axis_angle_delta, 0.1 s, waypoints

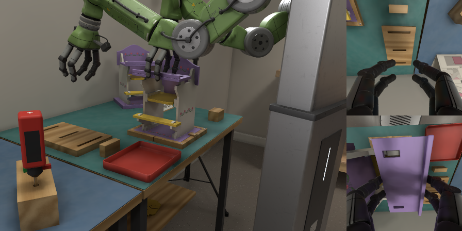R 355 124 1017, 15 4 -99, -27 96 0, 83, tips 18 -51 147, 18 48 146, -18 48 146, -18 -51 146. L 457 381 1020, 29 14 -95, -28 96 6, 36, tips 18 26 147, 18 -26 146, -18 -26 146, -18 26 147. Base. Camera -410 803 1179, 69 -67 -29, -69 -73 5

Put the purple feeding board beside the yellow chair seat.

right position: 0.1 0.0 -0.8; rotation: -0.14 0.02 0.99 1.1; gripper: 6.8; thumb: 0.0 1.1 0.0; index: 0.0 -1.7 -0.1; middle: 0.0 -1.8 -0.1; ring: 0.0 1.9 -0.1
left position: 0.0 0.1 -0.1; rotation: -0.98 -0.19 0.04 0.4; gripper: 3.6; thumb: 0.0 0.0 0.0; index: 0.0 0.0 0.0; middle: 0.0 0.0 0.0; ring: 0.0 0.0 0.0
base: 0.0 0.0 0.0
